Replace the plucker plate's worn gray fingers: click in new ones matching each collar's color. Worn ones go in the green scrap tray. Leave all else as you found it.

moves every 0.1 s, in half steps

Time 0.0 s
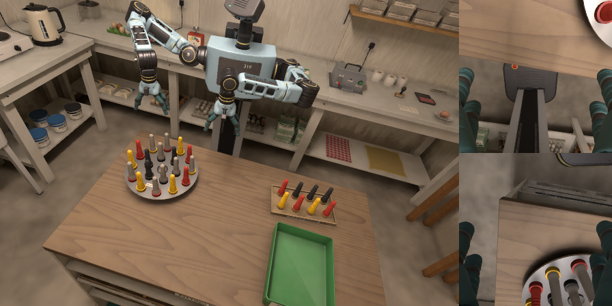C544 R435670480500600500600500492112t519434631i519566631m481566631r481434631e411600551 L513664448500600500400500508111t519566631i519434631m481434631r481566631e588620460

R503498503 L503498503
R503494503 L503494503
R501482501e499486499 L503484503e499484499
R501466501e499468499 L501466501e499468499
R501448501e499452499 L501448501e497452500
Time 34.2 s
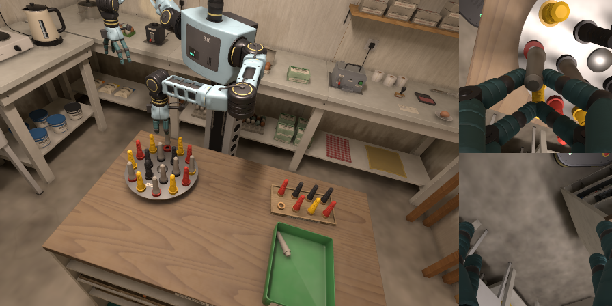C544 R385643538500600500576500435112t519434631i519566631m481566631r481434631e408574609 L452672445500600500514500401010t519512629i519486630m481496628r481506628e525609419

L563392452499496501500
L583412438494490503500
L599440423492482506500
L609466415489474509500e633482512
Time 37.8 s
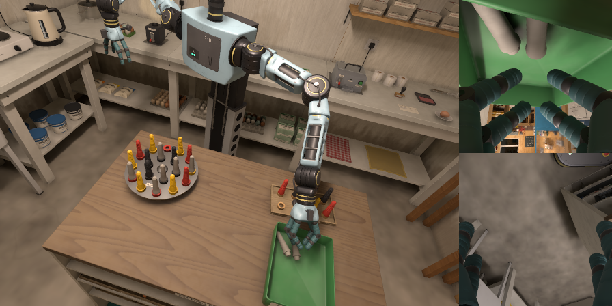C544 R385643537500600500576500435112t519434631i519566631m481566631r481434631e407574609 L583689341502574433600500503025t518520630i519478630m481486629r481515629e590607442

Lm500493501r500506501
Lt500500501i500501501m500496501r500504501
hold
L497498503
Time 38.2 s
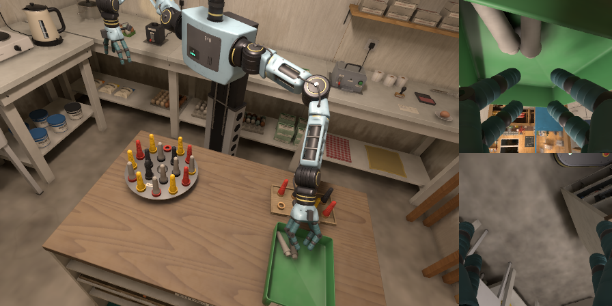C544 R385643537500600500576500435112t519434631i519566631m481566631r481434631e407574609 L583689340502574433600500503027t519522631i519478631m481479631r481521631e590607442

L496498504
hold
hold
hold
L499474507
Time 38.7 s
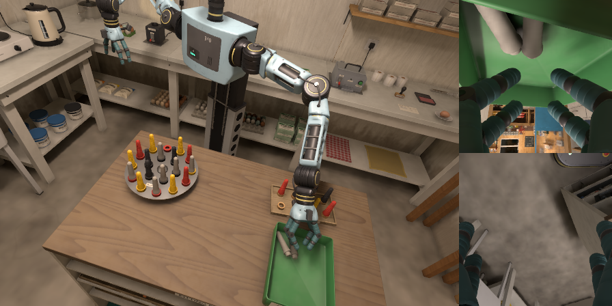C544 R385643537500600500576500435112t519434631i519566631m481566631r481434631e407574609 L583689341502574433600500503027t519522631i519478631m481479631r481521631e590607442

L499452516503500500500
L497436547511500500500
L496438578521500501500e546488571
L495448602531500502500e547490576
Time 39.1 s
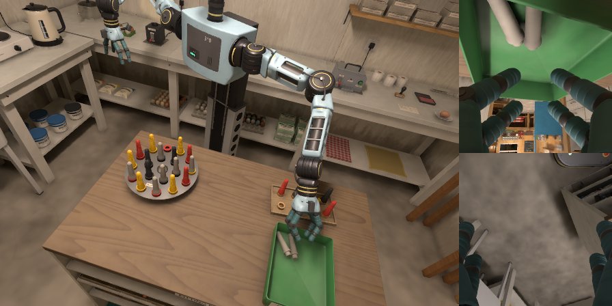C544 R385643537500600500576500435112t519434631i519566631m481566631r481434631e407574609 L583681346502578437600500504027t519522631i519478631m481479631r481521631e595605449

L494458609540500504500
L494470606544500503500
L492478602547500503500
L495484599547500503500
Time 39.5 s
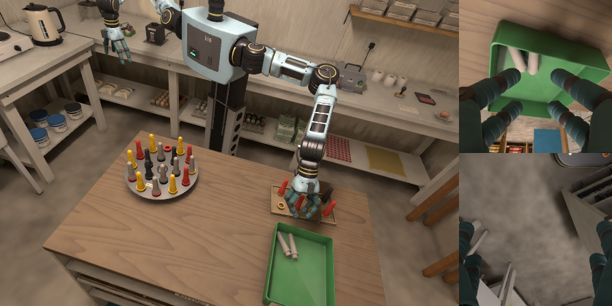C544 R385643537500600500576500435112t519434631i519566631m481566631r481434631e407574609 L582676364502590456600500504027t519522631i519478631m481479631r481521631e600604459

L495488599548498504500
L494494604548498504500
L494500606547498503500e508496521
L494506606544500503500
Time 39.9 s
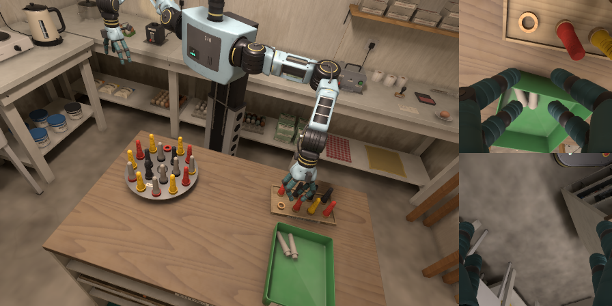C544 R385642537500600500576500435112t519434631i519566631m481566631r481434631e407574609 L581674381501598480600500505027t519522631i519478631m481479631r481521631e602602463

L495510602537500502500
L496514586528500502500
L497514565520500502500
L499510540
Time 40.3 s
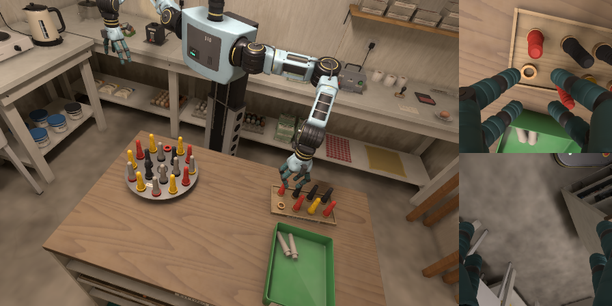C544 R385643537500600500576500435112t519434631i519566631m481566631r481434631e407574609 L581676396500600497600500505027t519522631i519478631m481479631r481521631e603601467

hold
hold
hold
hold
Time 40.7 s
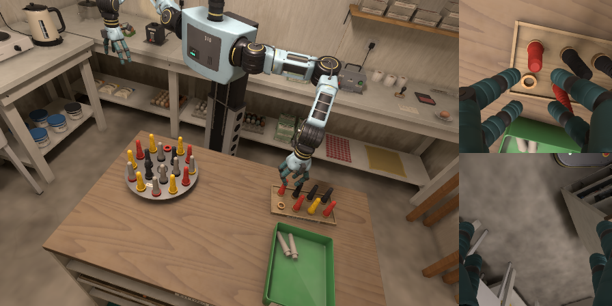C544 R385643537500600500576500435112t519434631i519566631m481566631r481434631e407574609 L580677398500600500600500505027t519522631i519478631m481479631r481521631e604601468

L500516503
L500534503
L500548503
L499550501t500494500i500507500m500505501r500495501
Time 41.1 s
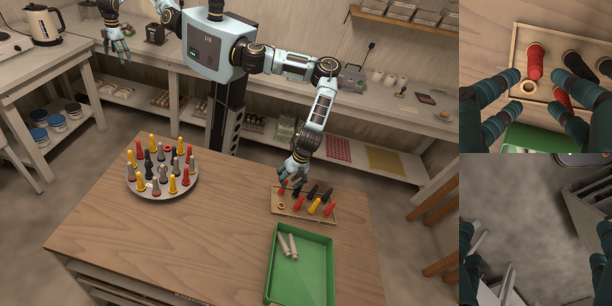C544 R385643537500600500576500435112t519434631i519566631m481566631r481434631e407574609 L580681398500600500600500505027t519522631i519478631m481479631r481521631e603601467

L499540501t500495499i500505498m500503499r500497499e497512486
L499526501t500488496i500518493m500517494r500483494
Lt500495500i500505500m500505500r500495500
Lt500502501i500497501
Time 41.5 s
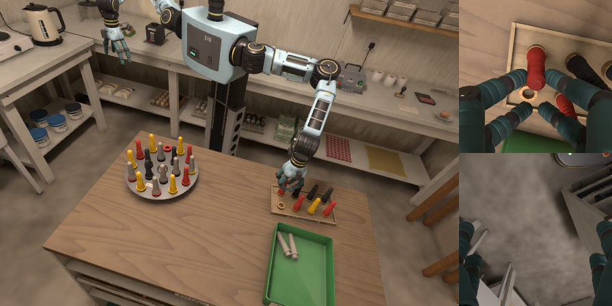C544 R385642537500600500576500435112t519434631i519566631m481566631r481434631e407574609 L580687398499600500600501505012t519515630i519486629m481489628r481510628e603602465

L501504501t500503501i500496502m500499503r500501503
Lt500497499i500504499m500502500r500498500
Lt500485494i500521491m500518491r500482491
Lt500476488i500534480m500531480r500469480
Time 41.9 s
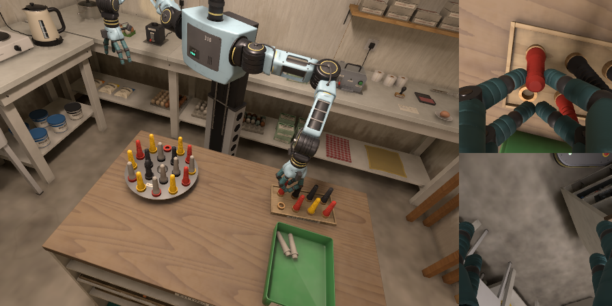C544 R385642537500600500576500435112t519434631i519566631m481566631r481434631e407574609 L580687398499600500600501505011t519514630i519486630m481494628r481506628e603602465

L500482503t500474486i500537475m500531477r500469477
L499454504i500537475m500528479
L481432509501502499500m500528479
L450422519501510499500
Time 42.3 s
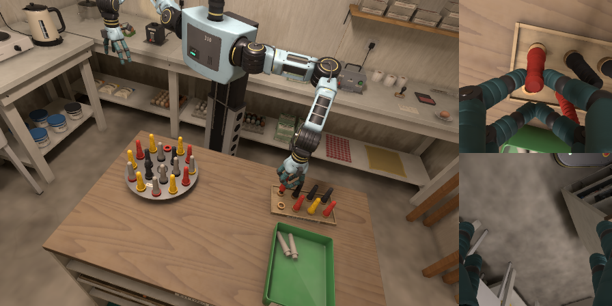C544 R386642537500600500576500435112t519434631i519566631m481566631r481434631e407574609 L579680399500600500600500505009t519512629i519486630m481495627r481505627e603601467

L415426530501518499500e503494511
L388438538500526500500e500500500
L374452544500532500500e495504485
L367460546501538501500e492506471
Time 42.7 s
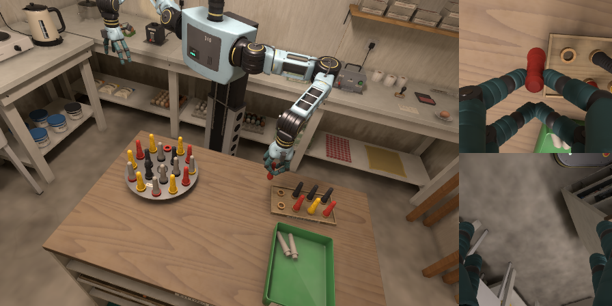C544 R385643537500600500576500435112t519434631i519566631m481566631r481434631e407574609 L564671404501600500600499493009t519512629i519486630m481495627r481505627e603600467

L366462547501542501500
L366462547501546501500
L367464549501548501500
L367466549501548501500
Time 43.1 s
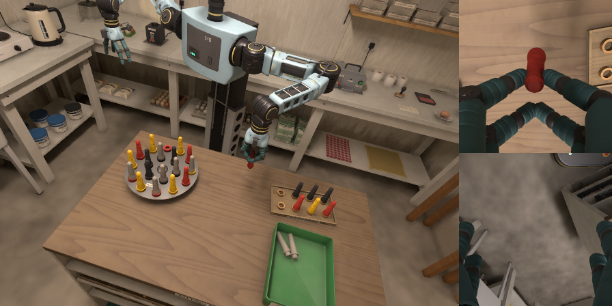C544 R385643537500600500576500435112t519434631i519566631m481566631r481434631e407574609 L542665411501600500595499468009t519512629i519486630m481495627r481505627e601601459

L369468547501550501500
L371470547501550501500
L374472547500550503500
L376472548500550503500
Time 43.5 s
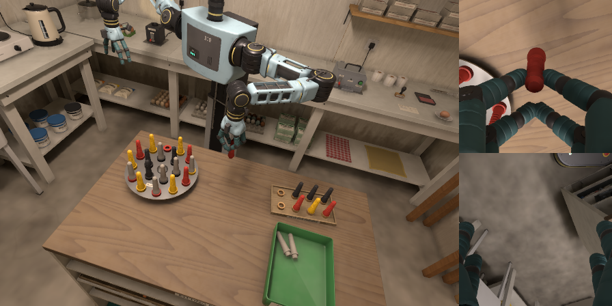C544 R385643537500600500576500435112t519434631i519566631m481566631r481434631e407574609 L518659420501600500580499440009t519512629i519486630m481495627r481505627e592603445

L377472550500550503500
L377472550501550501500
L376474551501550501500
Re501500501 L373476551501550501500e374502421
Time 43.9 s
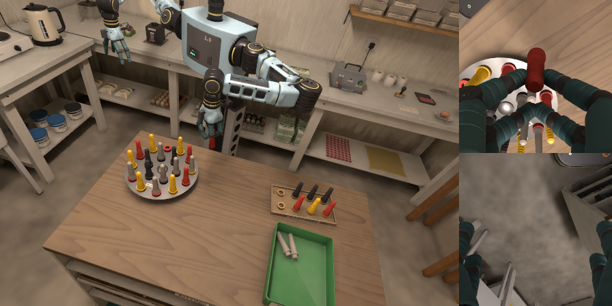C544 R385643537500600500576500435112t519434631i519566631m481566631r481434631e407574609 L500655427501600500563500422009t519512629i519486630m481495627r481505627e576605429

L372478553501550501500
L370484554500548503500
L369490556499546501500
L367500554500544503500
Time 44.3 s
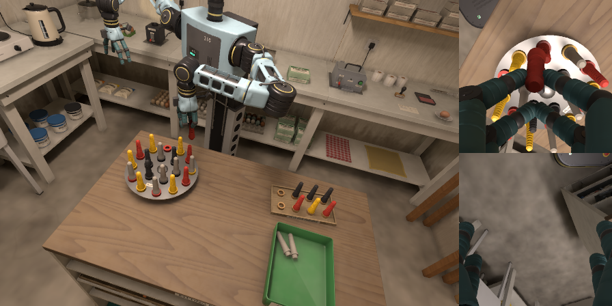C544 R385643537500600500576500435112t519434631i519566631m481566631r481434631e407574609 L476653436501600500536500407009t519512629i519486630m481495627r481505627e553605419

L372518553500540503500
L380542550500534503500
L400570540500526503500
L422590531500518503500
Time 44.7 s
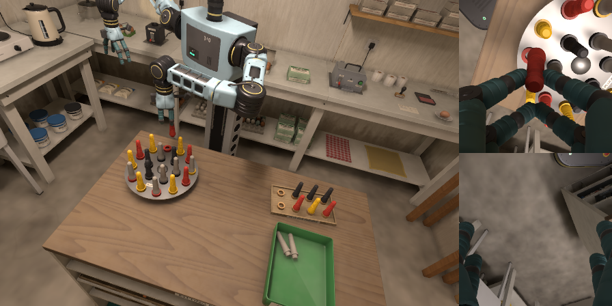C544 R385643537500600500576500435112t519434631i519566631m481566631r481434631e407574609 L456660444501600500518500402009t519512629i519486630m481495627r481505627e530608418

L451594520500512503500i500538474e445534512
L476582511
L493558504
L500532500
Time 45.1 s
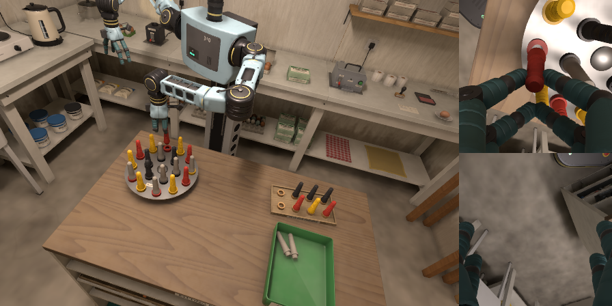C544 R385643537500600500576500435112t519434631i519566631m481566631r481434631e407574609 L451672446500600500514500401009t519512629i519487630m481495627r481505627e523613420

hold
hold
hold
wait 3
L504500498
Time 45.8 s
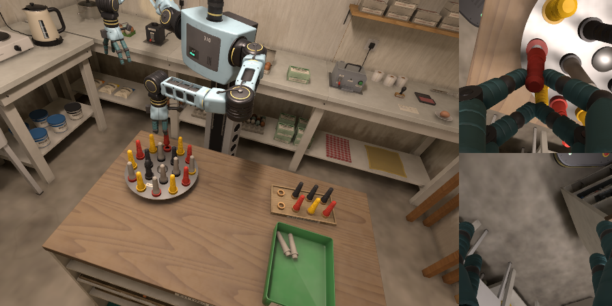C544 R385643537500600500576500435112t519434631i519566631m481566631r481434631e407574609 L451673446500600500514500401009t519512629i519487630m481495627r481505627e523613420

L507500498
hold
hold
L503500500
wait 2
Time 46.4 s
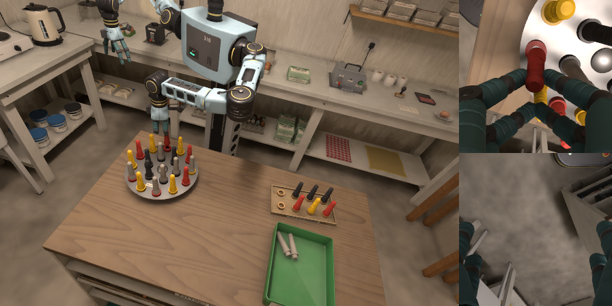C544 R385643537500600500576500435112t519434631i519566631m481566631r481434631e407574609 L452674446500600500514500401009t519512629i519487630m481495627r481505627e523614420

L501508501
L501516501
L501522501
L501522501
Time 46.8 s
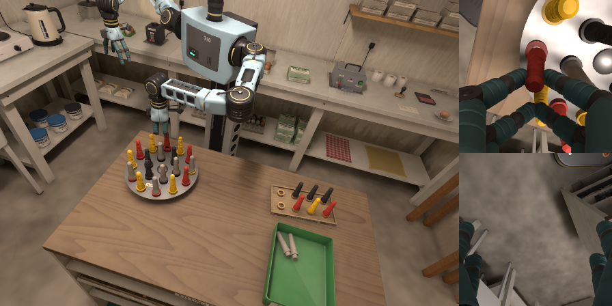C544 R385643537500600500576500435112t519434631i519566631m481566631r481434631e407574609 L451676446500600500514500401009t519512629i519487630m481495627r481505627e523614420

L503522500
L503520500
L504514501
hold
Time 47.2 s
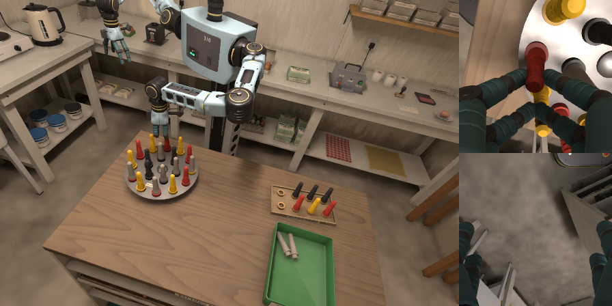C544 R385643537500600500576500435112t519434631i519566631m481566631r481434631e407574609 L451679446500600500514500401009t519512629i519487630m481495627r481505627e523616420

hold
Lt500477488i500538473
hold
hold
L503508497t500469480i500545460m500537467r500463466
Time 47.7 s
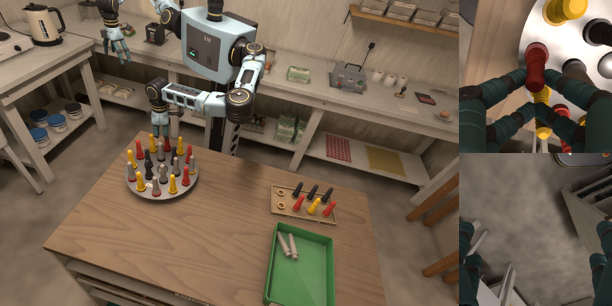C544 R385643537500600500576500435112t519434631i519566631m481566631r481434631e407574609 L451680446500600500514500401010t519513630i519487630m481495627r481505627e523616420

L503516497t500467478i500547456m500538463r500462463
L504524496
L504530496m500538463r500462462
L504536496
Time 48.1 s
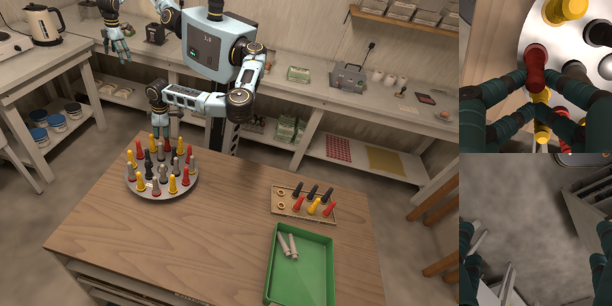C544 R385643538500600500576500435112t519434631i519566631m481566631r481434631e407574609 L451681446500600500514500401009t519512629i519487630m481495627r481504627e523617420

L504538496t500466475i500547456m500539461r500461460
L503540494t500465475i500547455m500539459r500460459
L503536494
L503524497
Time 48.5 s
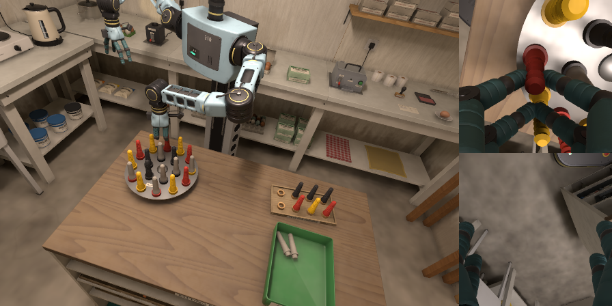C544 R386643538500600500576500435112t519434631i519566631m481566631r481434631e407574609 L452682446501600500514500401009t519512628i519487629m481496627r481504627e523617420

L501512499
L501504499
L503496500t500472484i500541470m500533471r500466471
Lt500490496i500516493m500513493r500487493
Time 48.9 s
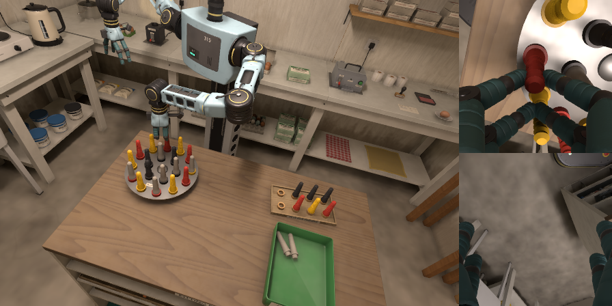C544 R385643537500600500576500435112t519434631i519566631m481566631r481434631e407574609 L452681446501600501514500401010t519512628i519486629m481495627r481505627e523617420

L501498501t500501500i500499500m500499500r500501500
Lt500503500i500497500m500497500r500503500
Lt500504500i500497500m500496500r500504500
hold
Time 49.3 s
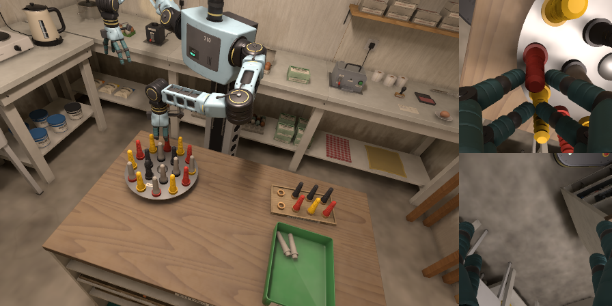C544 R385643537500600500576500435112t519434631i519566631m481566631r481434631e407574609 L451681446500600500514500401017t519516629i519483629m481492628r481508628e523617420

hold
L503500500t500501501m500492502r500508502
Lt500502501i500498501m500490502r500510502
Lt500503502i500497501m500491502r500510502
Lm500494501
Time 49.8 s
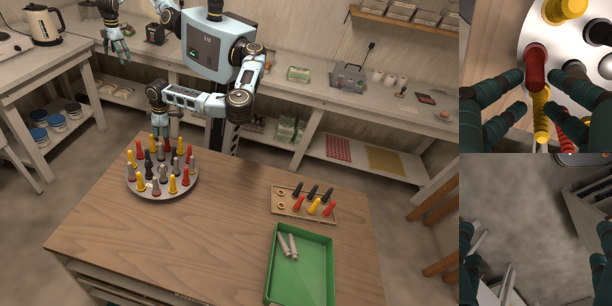C544 R385643537500600500576500435112t519434631i519566631m481566631r481434631e407574609 L451681446500600500514500401021t519519630i519481630m481484629r481516630e523617420

Lt500502501i500498501m500496501r500504501
hold
Lt500501500
hold
L503486500
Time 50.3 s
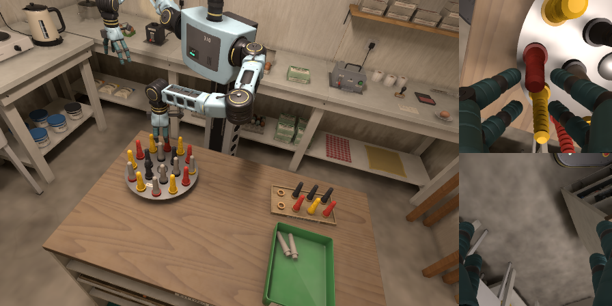C544 R385643537500600500576500435112t519434631i519566631m481566631r481434631e407574609 L451681446500600500514500401026t519521631i519479631m481479631r481521631e523617420

L503462500
L501444493500492500500
L499438480500478500500
L498448470500466500500
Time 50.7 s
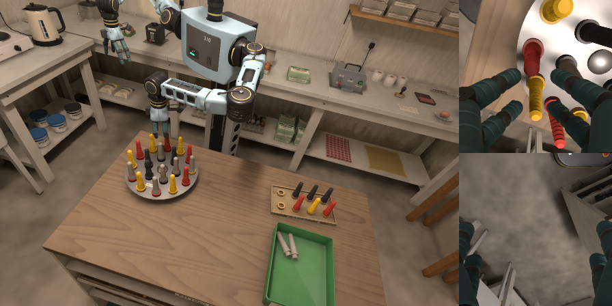C544 R385643537500600500576500435112t519434631i519566631m481566631r481434631e407574609 L451673444500600500521500402026t519521631i519479631m481479631r481521631e524614420

L497466465500460500500
L497480465500456500500
L499490466500456500500
L499494469500454500500
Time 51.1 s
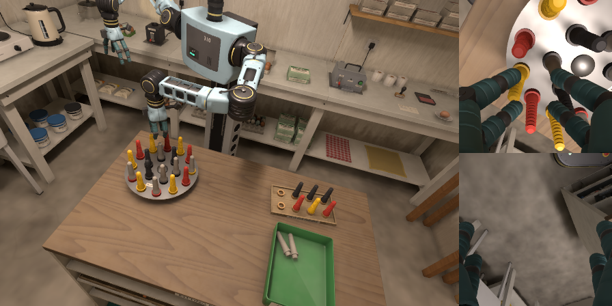C544 R385643537500600500576500435112t519434631i519566631m481566631r481434631e407574609 L450669438500600500544500410026t519521631i519479631m481479631r481521631e524612419

L500496470500454500500
L500498470500454500500
L502500469500456500500
L502502469499458501500
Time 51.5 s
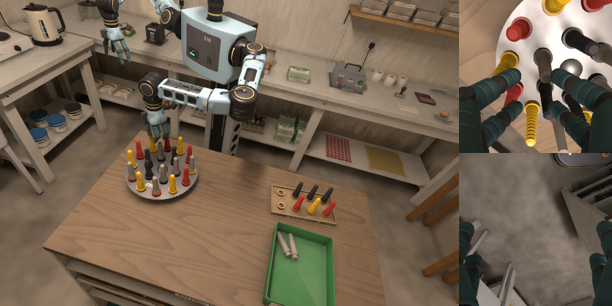C544 R385643537500600500576500435112t519434631i519566631m481566631r481434631e407574609 L450669433500600501563500423026t519521631i519479631m481479631r481521631e525613419

L500502470497460500500
L500504473500466500500
L501504476500472500500
L502504483500482500500
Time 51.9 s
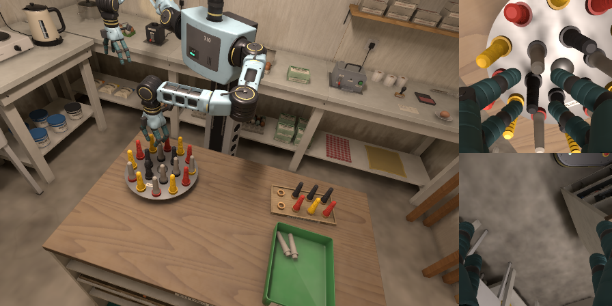C544 R385643537500600500576500435112t519434631i519566631m481566631r481434631e407574609 L449670428500600500579500439026t519521631i519479631m481479631r481521631e526613419

hold
hold
hold
hold
L503516500e500500500
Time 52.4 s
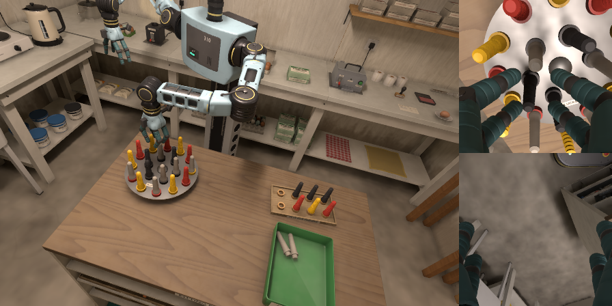C544 R385643537500600500576500435112t519434631i519566631m481566631r481434631e407574609 L449670427500600500581500441026t519521631i519479631m481479631r481521631e526613419

L503534500
L503548500
L504550501t500495500i500506500m500505500r500495500
L503540500i500504499m500503499r500497499
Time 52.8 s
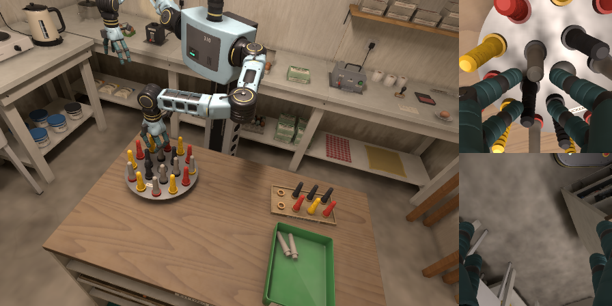C544 R385643537500600500576500435112t519434631i519566631m481566631r481434631e407574609 L449677427500600500580500441021t519519631i519481631m481481631r481519631e525615419

L504528501t500489496i500517494m500516494r500483494
L503514500499498501500t500496500i500504500m500503500r500496500
Lt500502501i500497501m500501502
Lt500503501m500498503r500501503
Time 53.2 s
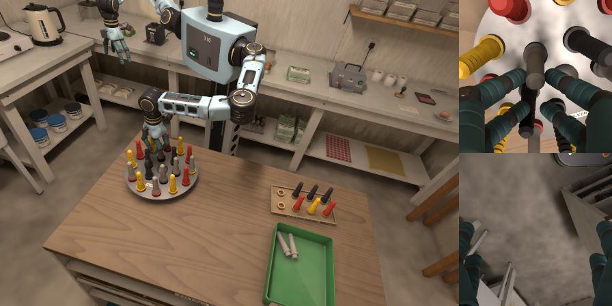C544 R385643538500600500576500435112t519434631i519566631m481566631r481434631e407574610 L450680427500600500581500441015t519516631i519484630m481487630r481512630e525616420

Lm500501502r500499502
Lt500499500i500501500m500502500r500498500
Lt500488496i500518494m500516493r500485493
Lt500496500i500504500m500502500r500498500
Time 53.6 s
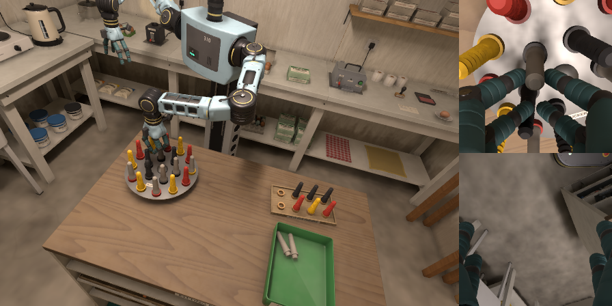C544 R385643537500600500576500435112t519434631i519566631m481566631r481434631e407574609 L450680427500600500581500441012t519514630i519485630m481493629r481506629e526616420

Lt500499500i500503499m500502500r500498500
L501494501t500486493i500523488m500519489r500481489
L501486501t500473484i500540472m500536472r500464472
L503470500t500469479i500545462m500539463r500461463
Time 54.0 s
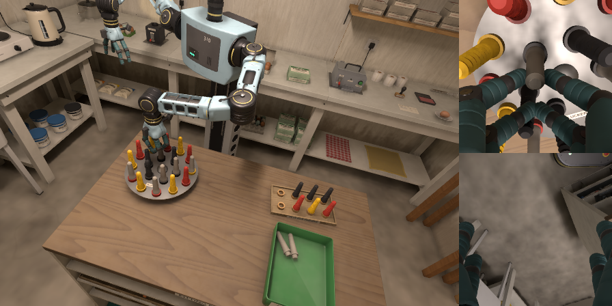C544 R385643537500600500576500435112t519434631i519566631m481566631r481434631e407574610 L449680427500600500581500441010t519513629i519486630m481495628r481504628e525616420

L504450501m500538464
L511424497t500469480i500545461m500539463r500461463
L524400489t500468479i500547458m500540460r500460460
L544386473t500468478i500547457m500541459r500459459
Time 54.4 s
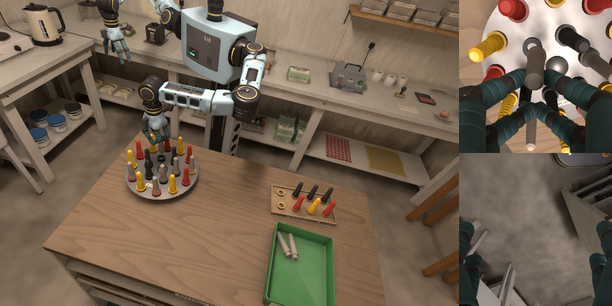C544 R385643538500600500576500435112t519434631i519566631m481566631r481434631e407574610 L451669427500600499581500441009t519512629i519486630m481495628r481504628e527612419

L568390459499498501500
L591414443496496502500
L611446434490492502500
L622472425487488502500
